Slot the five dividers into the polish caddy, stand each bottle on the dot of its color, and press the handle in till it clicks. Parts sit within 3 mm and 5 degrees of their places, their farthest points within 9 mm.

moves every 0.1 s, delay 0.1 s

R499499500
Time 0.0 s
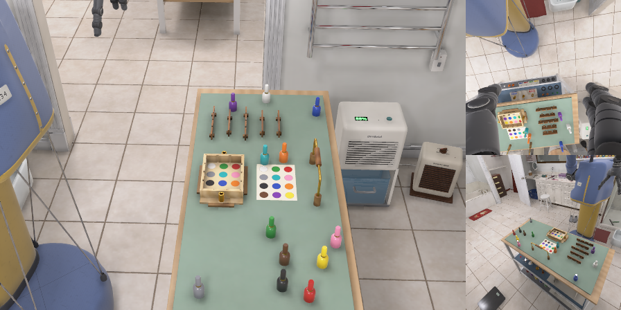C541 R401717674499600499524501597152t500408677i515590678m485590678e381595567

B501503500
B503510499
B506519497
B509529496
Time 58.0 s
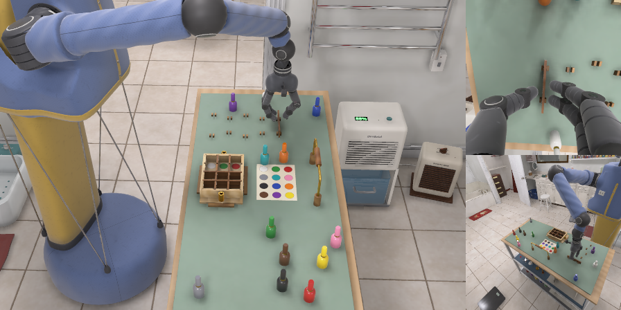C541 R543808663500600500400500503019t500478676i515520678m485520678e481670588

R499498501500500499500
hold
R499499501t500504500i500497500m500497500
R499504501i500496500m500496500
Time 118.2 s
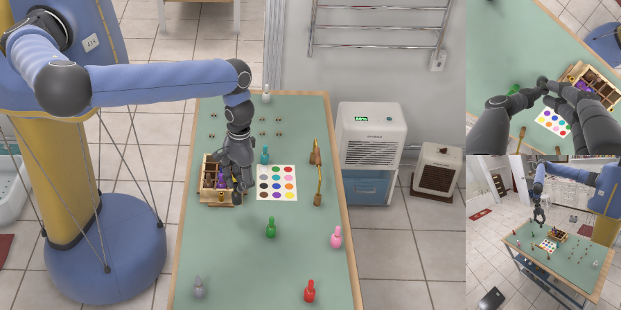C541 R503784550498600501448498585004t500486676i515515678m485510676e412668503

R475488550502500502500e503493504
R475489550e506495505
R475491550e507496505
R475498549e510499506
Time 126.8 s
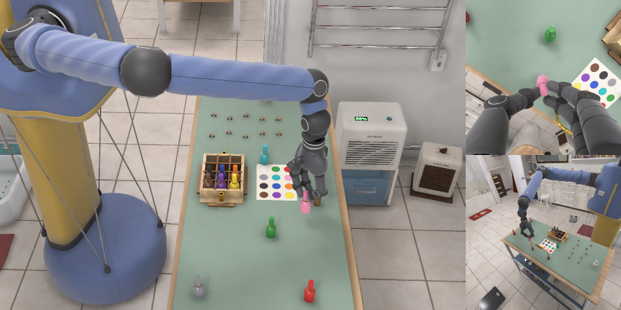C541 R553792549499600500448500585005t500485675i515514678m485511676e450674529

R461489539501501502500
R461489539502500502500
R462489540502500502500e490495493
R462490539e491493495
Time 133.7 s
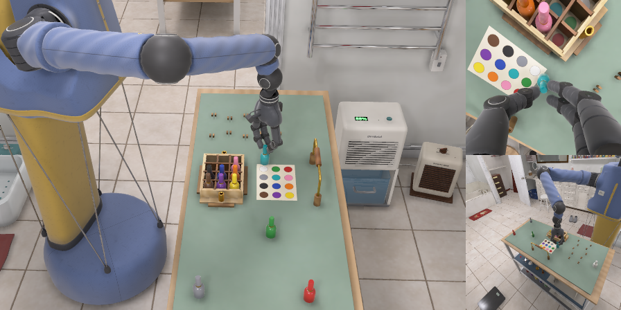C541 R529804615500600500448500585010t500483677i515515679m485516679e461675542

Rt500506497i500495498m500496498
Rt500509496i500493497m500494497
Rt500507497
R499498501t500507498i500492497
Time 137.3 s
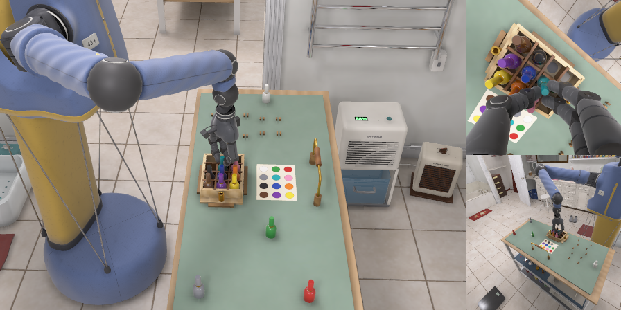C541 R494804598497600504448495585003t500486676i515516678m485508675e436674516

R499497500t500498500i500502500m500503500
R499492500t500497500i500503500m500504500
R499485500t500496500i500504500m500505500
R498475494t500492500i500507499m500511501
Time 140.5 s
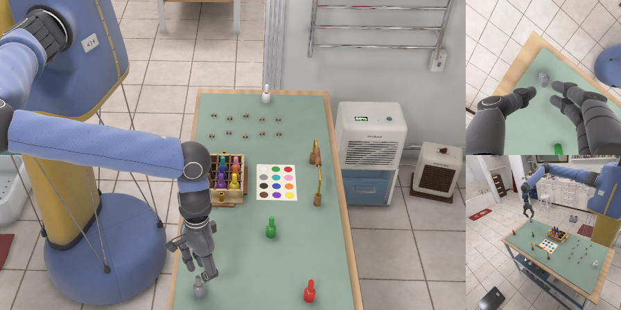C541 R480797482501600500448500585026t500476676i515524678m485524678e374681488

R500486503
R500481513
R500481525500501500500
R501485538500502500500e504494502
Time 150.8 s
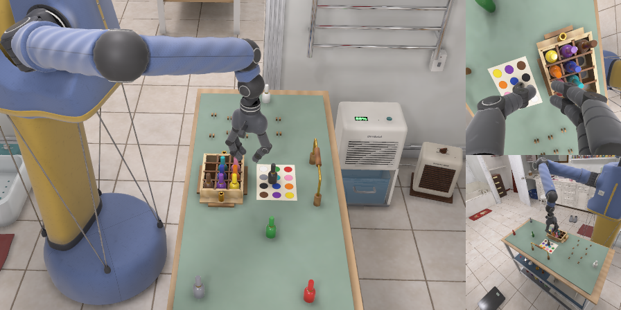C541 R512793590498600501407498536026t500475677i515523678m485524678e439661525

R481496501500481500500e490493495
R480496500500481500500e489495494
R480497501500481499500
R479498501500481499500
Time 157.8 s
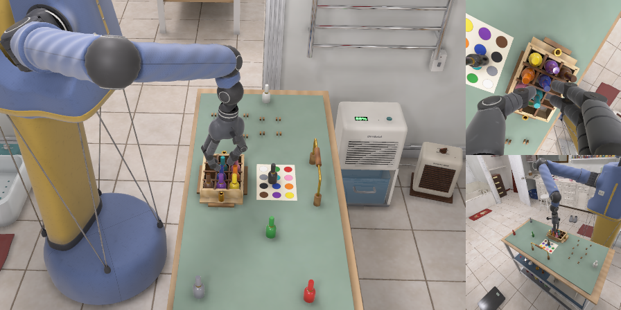C541 R494797589490600498405490470026t500475677i515524678m485523678e435663521

R518489502499518499500e504498504
R520491503499519499500e506501504
R520493503499520498500e505505502
R519494503499520498500e506506502
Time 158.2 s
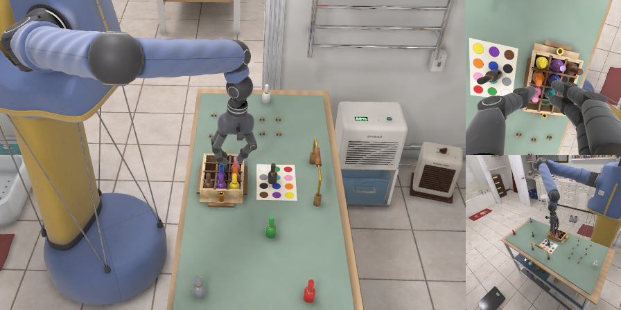C541 R501794589491600499401491493026t500475677i515524678m485523678e437662522

R518495502500520498500e506506503
R518496502500520498500
R518497502499520498500
R518497503499519498500
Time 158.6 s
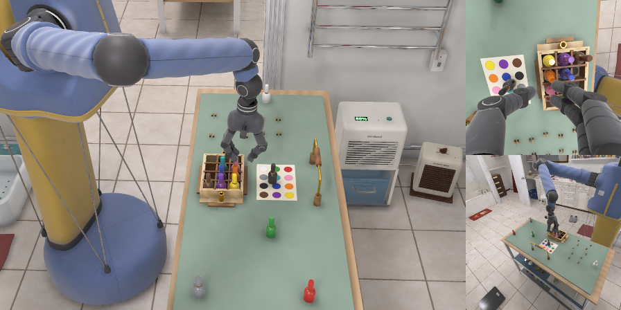C541 R509793590494600501403494522026t500475677i515524678m485523678e439663524

R518497503499519498500
R519497503499520498500
R519497503500520498500
R519499503500520498500
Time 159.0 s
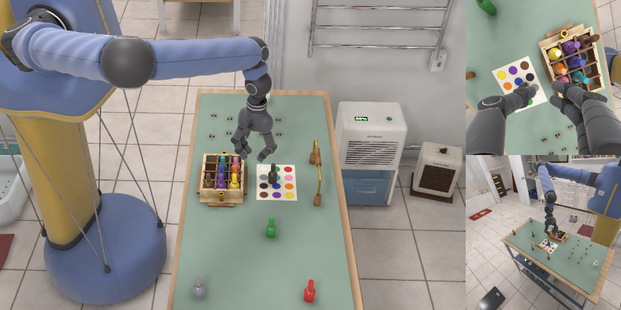C541 R518792591496600501413496549026t500475677i515524678m485523678e442666525

R518499502499520498500e509506506
R520499502499520498500e511505508
R521500503499519498500
R521504503499518498500
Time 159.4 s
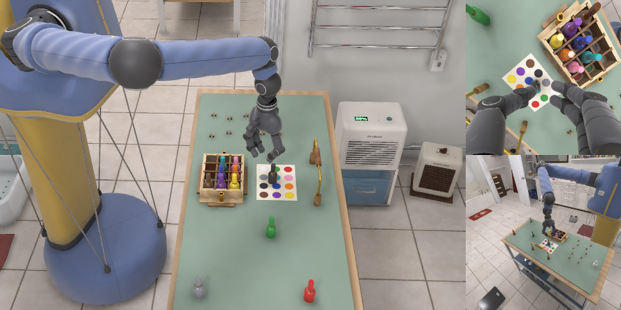C541 R527792591499600500433499574026t500475677i515524678m485523678e447669529

R519507503499516499500
R513509502500512499500
R507509502500506499500
R503506501500502499500
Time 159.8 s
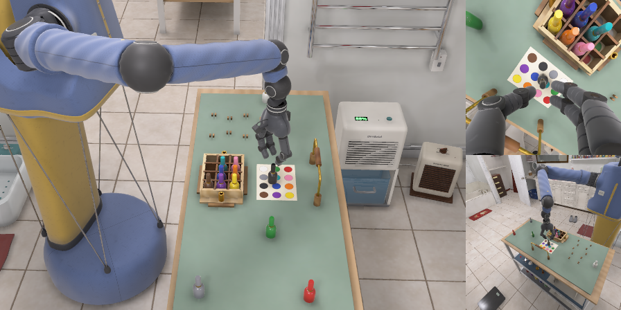C541 R533796592499600500447500585026t500475677i515524678m485523678e451672531

hold
hold
hold
hold
R499502501t500505500i500496500m500496500
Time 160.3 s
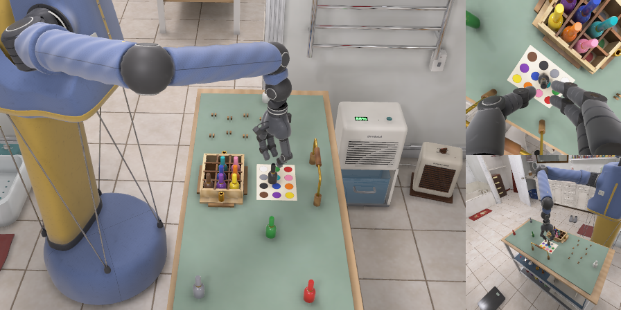C541 R534797592500600500448500585026t500475677i515524678m485523678e451674531

R500506501i500495500
R500513502t500505500i500495500m500496500
R501517503t500505500i500495500m500495500
R500516502t500505500i500495500
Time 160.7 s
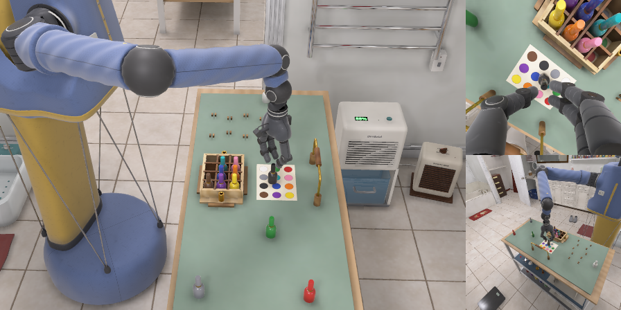C541 R534800592500600500447500585017t500480677i515519678m485520678e452676531

R500510502t500505500i500495500m500495500
Rt500501500i500499500m500499500e502502502
Rt500503498i500498499m500499499
Rt500506497i500496498m500497498
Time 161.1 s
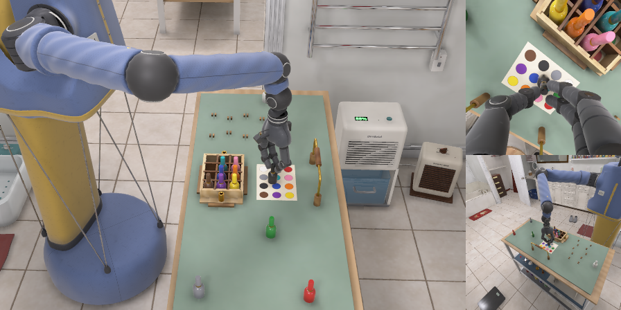C541 R534805592500600500447500585009t500484677i515516678m485515678e453678532

R500499501t500508496i500494497m500495498
Rt500507497i500493497
Rt500506498
R499494501
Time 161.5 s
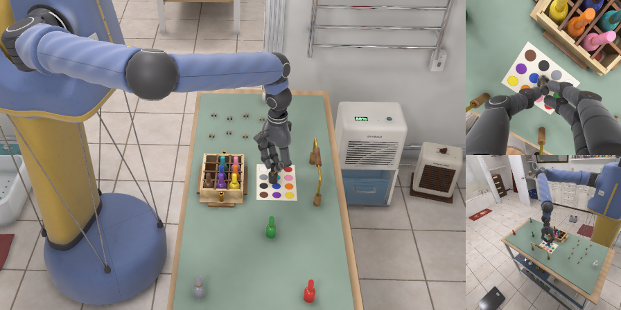C541 R535805592500600500447500585005t500486675i515516678m485511676e453678532

R498487501
R493476501i500492498m500499500
R485464500
R473458500500500501500
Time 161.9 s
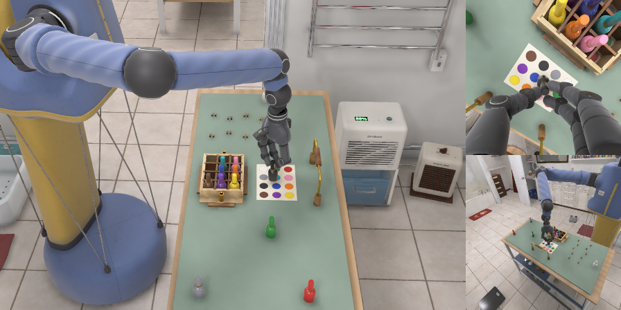C541 R534801592500600500448500585004t500487675i515516678m485510676e452676531

R462460499501500502500e473477483
R455466498t500506498i500491497
R451472497501500502500
R448477497501500502500e466481481
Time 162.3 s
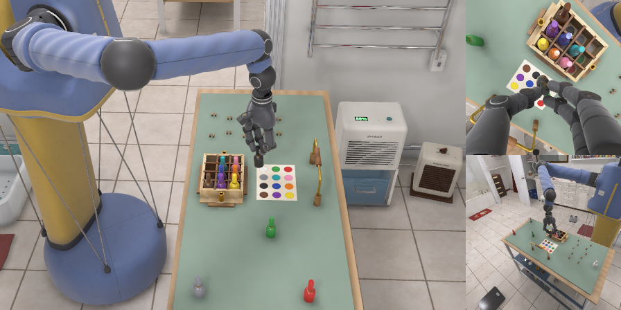C541 R517783591500600501448499585003t500487676i515516678m485510676e437665521

R446481498501500503500e464475484
R446489498501500503500e466483484
R448501498e470500480
R456516498501500502500i500490496m500499500e478512480
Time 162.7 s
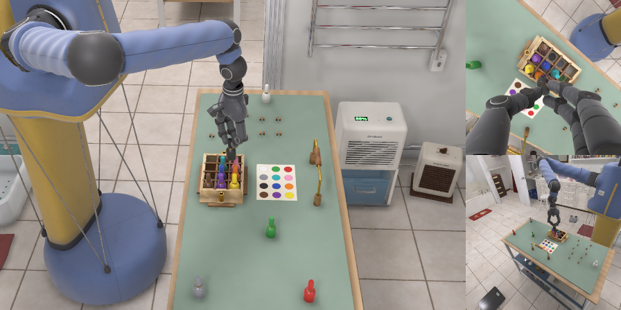C541 R498777589498600502448497585003t500487676i515516678m485510676e425658516

R469531499501500502500e491521484
R481535500501500502500e501523491
R492528501e503517494
R497515502e503513497
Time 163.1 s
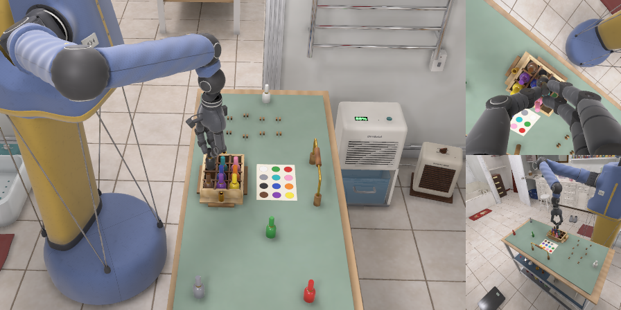C541 R484788588496600503448495585003t500487676i515516678m485509676e420664510

R498505502e500507497
hold
hold
hold
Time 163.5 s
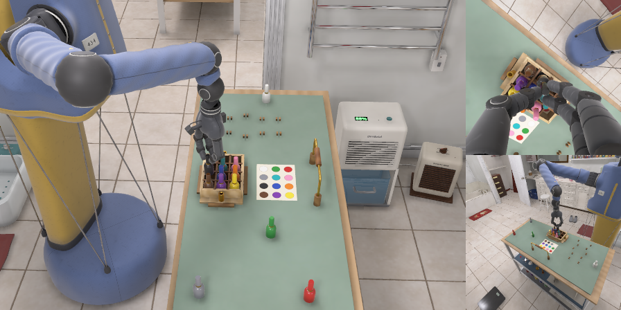C541 R483793588496600503448495585003t500487676i515516678m485509676e421666509

R501502500501500501500
R501506499503500501500
R501511500
R499514501
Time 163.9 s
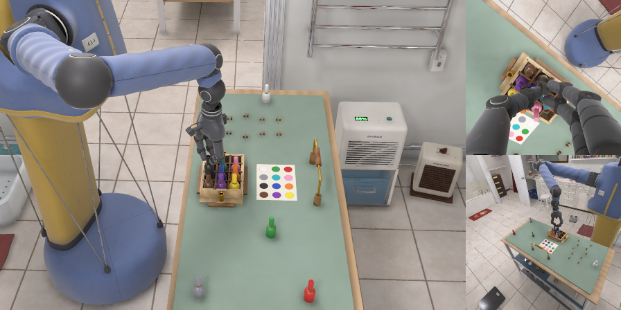C541 R483795588495600506448492585003t500487676i515516678m485509676e421669508

R499515502
R500514501
R500512501
R499508501
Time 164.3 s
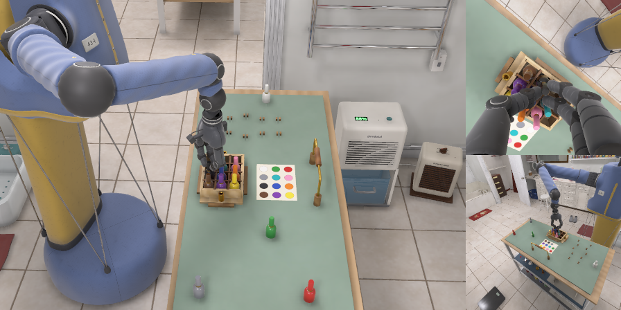C541 R484801588495600506448492585003t500487676i515516678m485509676e422672508

R499503501
hold
hold
hold
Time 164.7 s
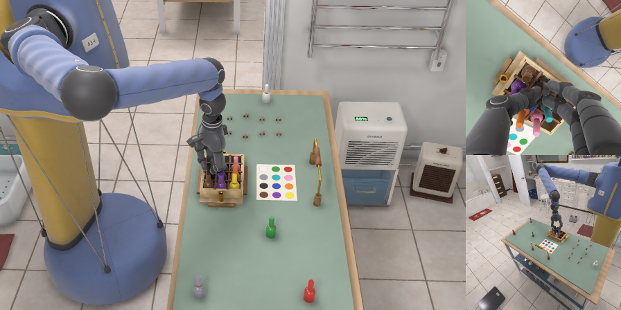C541 R483803588495600506448492585003t500487676i515516678m485509676e423674508

R499499502t500503499i500494498
R499500501t500499500i500499500
R500499501t500499500i500502500m500502500
R500497501t500497500i500503500m500503500
R499492501t500496500i500504500m500505500e498494501
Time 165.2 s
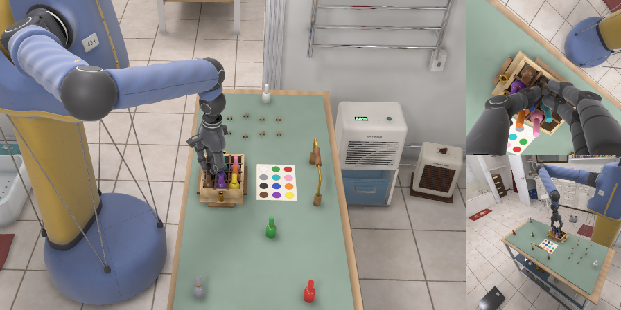C541 R483803588495600506448492585005t500485676i515517679m485509676e423674508

R499485499t500492500i500507500m500510501
R499477491t500492501i500505500m500510502
R498474479499500500500m500508502
R498476464t500497500m500505501
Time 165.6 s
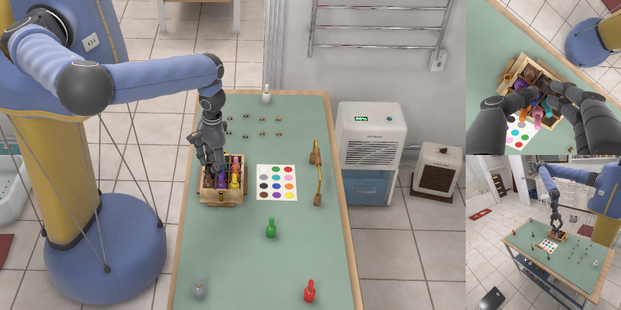C541 R483797585495600506448492585022t500477677i515524679m485519677e417669506

R498482453499500500500e464496483
R498488448499500499500e462498483
R498491448m500501500
R497494449498500499500
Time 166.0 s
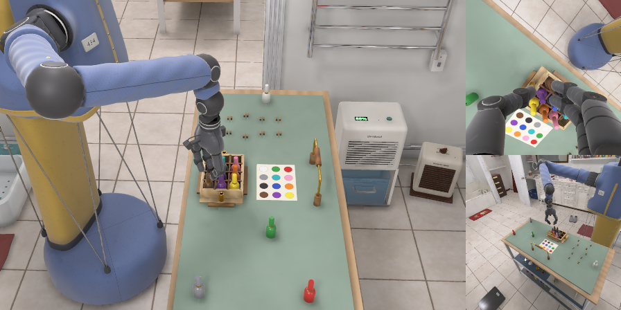C541 R483791568496600506448493585026t500475676i515524679m485523678e406668501

R498495449
R497497448498500500500e473505489
R497497447497500499500e475504491
R498497447e476506491
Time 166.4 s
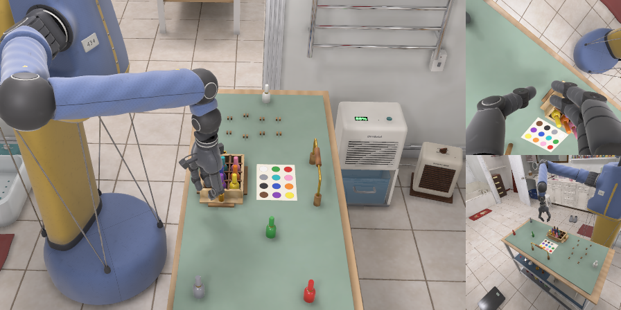C541 R482789543497600505448494585026t500475676i515524679m485523678e390671494

R498496447e478507492
R497497448498500499500e480507493
R497498448e482507494
R498498448497500499500e485506495
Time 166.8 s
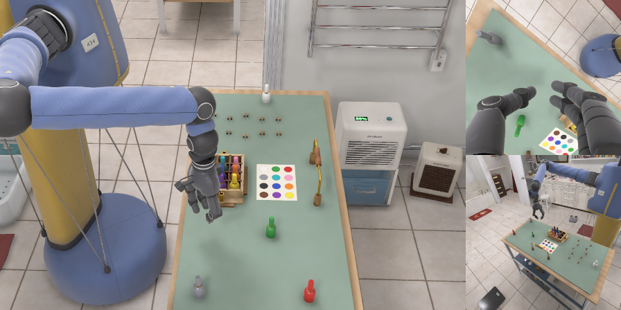C541 R481788520498600503447496585026t500475676i515524679m485523678e380673491

R498499447e489506496
R498501449e491507496
R497505449498500499500e493510496
R497511453e496509497
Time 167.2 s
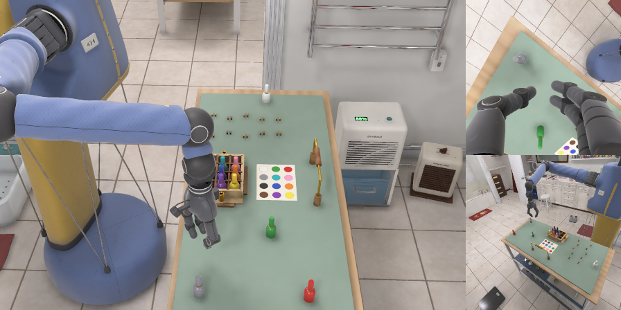C541 R480789500499600502447498585026t500475676i515524679m485523678e377675489

R498515459498500499500
R499515474
R499513489
R500507499
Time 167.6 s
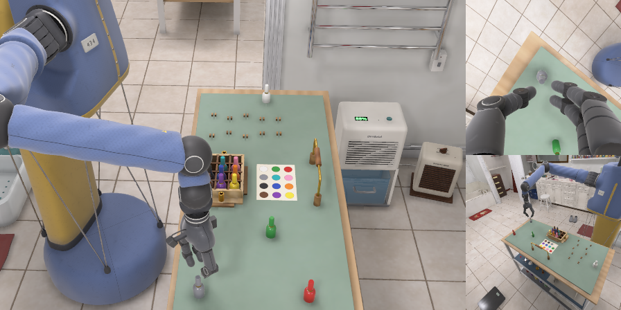C541 R479795483500600501447499585026t500475676i515524679m485523678e375678488

hold
hold
hold
R499492501
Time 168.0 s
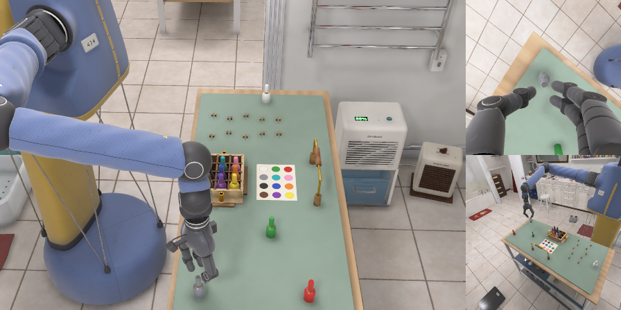C541 R480797482500600500447500585026t500475676i515524679m485523678e375679488

R500485504
R501480516500501500500
R503481530
R505486544499502500500e509491504
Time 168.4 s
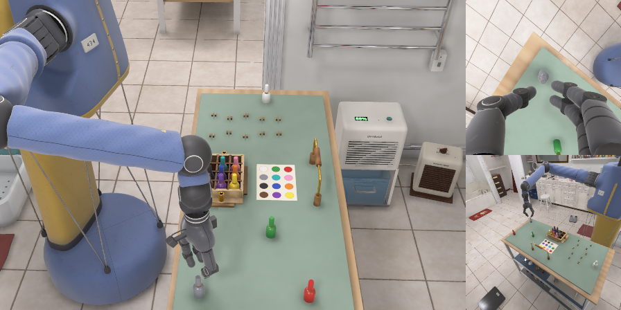C541 R480793484500600500448500585026t500475676i515524679m485523678e374678488

R507490554500502500500e513491505
R507493559500502500500e516494505
R506496559501503500500e517498504
R506498558501503500500e520497505
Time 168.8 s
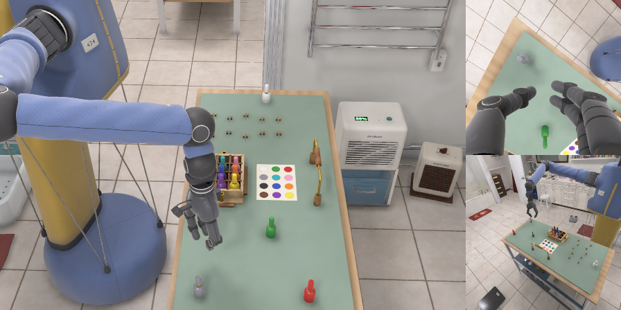C541 R483788505500600499450501587026t500475676i515524679m485523678e379674490

R507499558501503500500e523495507
R507500559501502500500e526496508
R507499559501502500500e527496509
R507499559501503500500e529496510
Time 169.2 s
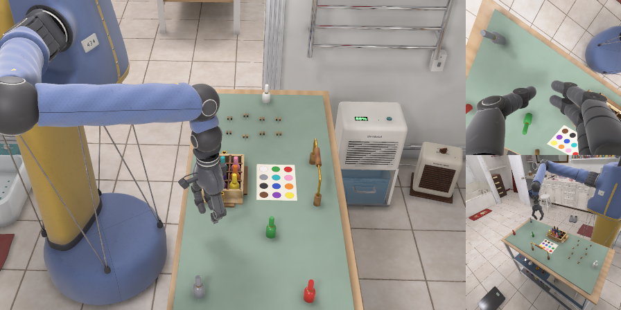C541 R485789528500600499454501589026t500475676i515524679m485523678e388671493

R506499558501503500500e529496511
R506499558501503500500e532496513
R506499559501503500500e534496515
R507500559501503500500e535496517
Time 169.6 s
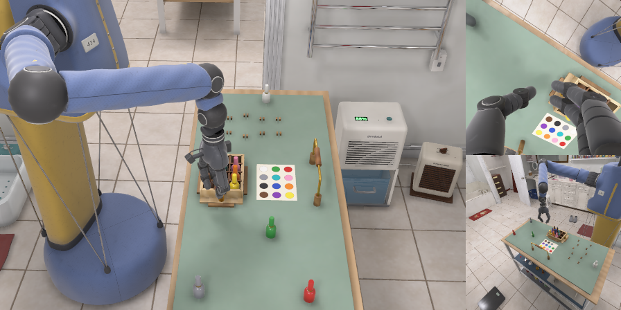C541 R488789552500600499458501591026t500475676i515524679m485523678e402668499

R507501559501502500500e537498519
R506502558501502500500e537499520
R507502557501502500500e537500521
R506506555501502500500e537502522
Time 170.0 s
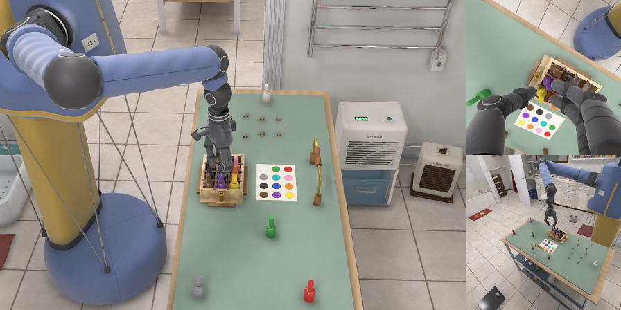C541 R492790579500600499461501592026t500475676i515524679m485523678e423665511

R505509550501502500500e535505522
R503511536e525508514
R502511520e514510506
R500506508e504507500
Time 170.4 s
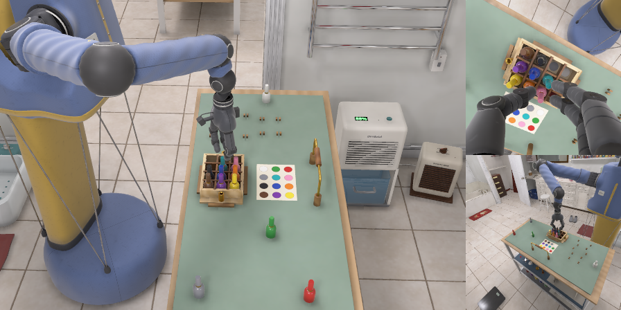C541 R494793596500600499463501593026t500475676i515524679m485523678e433666518

Re500504498
R499499502
hold
hold
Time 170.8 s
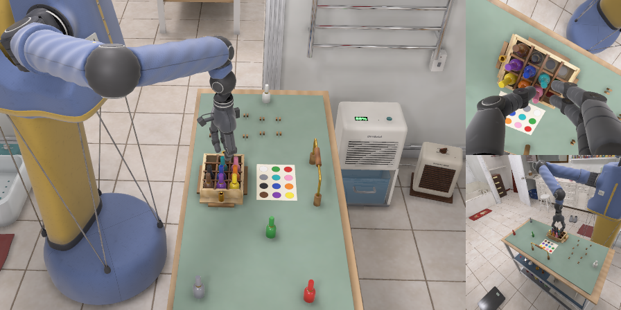C541 R494795598500600499463501593026t500475676i515524679m485523678e435667519

hold
R500502501t500504500i500494499m500496500
R500506500
R499512500t500504500i500494499m500496500
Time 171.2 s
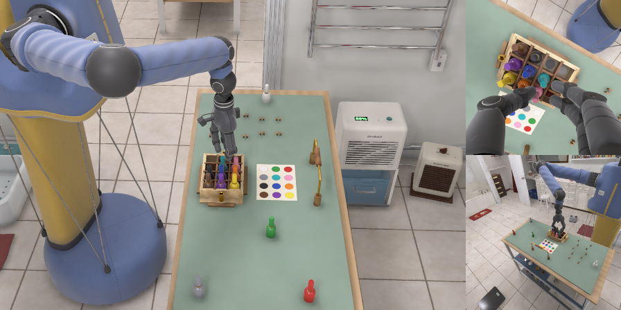C541 R494796598500600500463500593024t500476676i515523678m485523678e435668519

R499516501t500504500i500495500m500496500
R500515501t500504500i500496500m500496500
R500510501t500504500i500496500m500496500
Rt500504500i500496500m500496500
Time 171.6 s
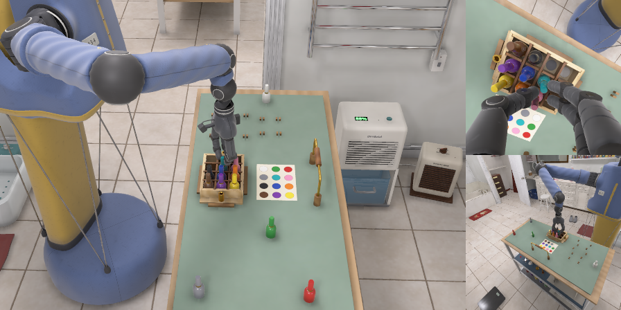C541 R495803598500600499463500593012t500482676i515516678m485517678e437673518

Rt500501500i500499500m500501500
Rt500503499i500497499m500499499
R499499502t500506497i500495497m500496498
Rt500507497i500494497m500495498
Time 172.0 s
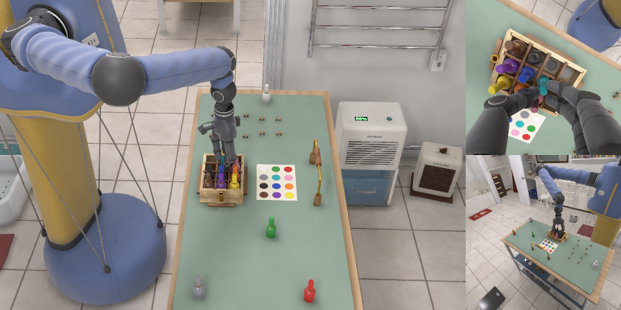C541 R494803598500600499463500593009t500483677i515515678m485515678e437673518

R499499501501500500500t500507497i500493497m500495498
R499495501m500497500e496497498
R499488501
R500475502
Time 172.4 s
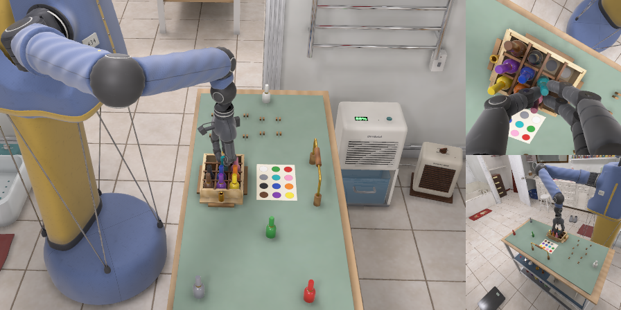C541 R494803598500600500463499593004t500486675i515515678m485510676e437672518

R500462501i500492497
R504454500
R512455499500500501500e491476504
R525465497e500482509
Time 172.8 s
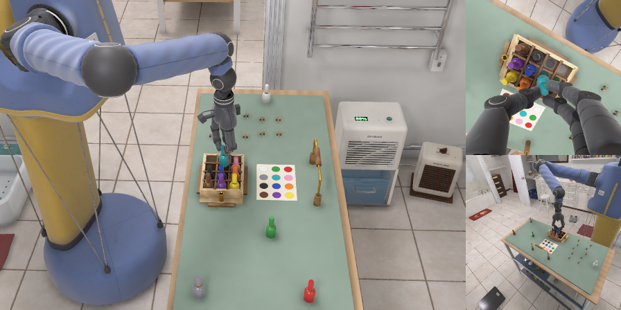C541 R496787597500600501463499593004t500486675i515515678m485509676e432662519

R538480495501500502500e510493512
R546497493e519504513
R550509492501500501500e524511514
R549518492501500501500e527516516
